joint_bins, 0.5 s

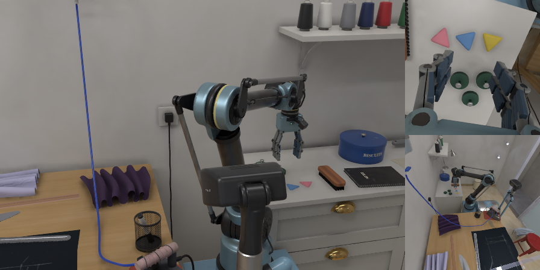R joints 44 -24 100 0 89 -44, 496 -232 938, -1 -1 -100, 0 100 -1, 70. Camera -948 436 1636, 90 -21 -37, -22 -97 1

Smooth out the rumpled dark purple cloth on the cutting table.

59 98 110 128 128 197 150
